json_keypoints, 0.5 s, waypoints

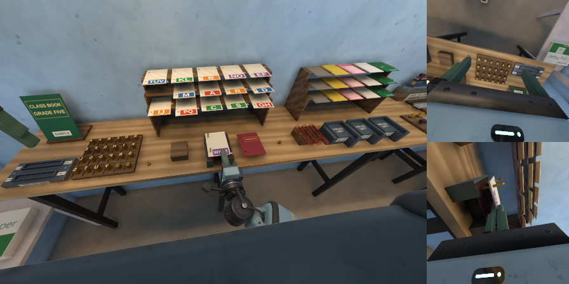R 473 -94 928, 100 2 -1, 1 0 100, 1. L 383 368 1172, 0 0 -100, 0 100 0, 110. Base. Head -8 49. Camera 158 -11 1372, 65 -9 -76, -14 -99 0
{"right": {"points": [353.4, -97.0, 929.1, 473.2, -94.4, 917.0, 473.4, -94.3, 938.3]}, "left": {"points": [383.2, 368.1, 1291.6, 383.2, 433.4, 1171.7, 383.5, 303.4, 1171.4]}, "base": [0.0, 0.0, 0.000], "head": [-0.141, 0.857]}

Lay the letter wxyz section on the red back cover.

{"right": {"points": [353.4, -96.8, 917.7, 473.1, -94.1, 898.0, 473.6, -93.9, 934.3]}, "base": [-0.1, -0.1, 0.000]}
